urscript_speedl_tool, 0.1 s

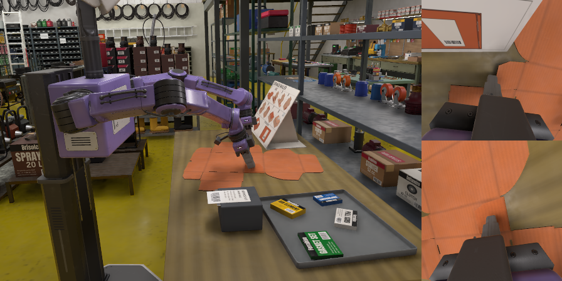R 141 463 1230, 37 92 13, -15 20 -97, 0. L 170 458 1511, 16 98 -15, -10 -13 -99, 0. Base. Camera 486, -1 28 96, 100 3 0

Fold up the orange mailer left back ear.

speedl(in_tool([0.000, 0.000, 0.000, 0.00, 0.00, 0.00]), a=5) # right
rq_move(255) # right
speedl(in_tool([0.019, 0.060, -0.030, -0.50, 0.35, -0.09]), a=5) # left
rq_move(255) # left
set_base([0.000, 0.000, 0.00])
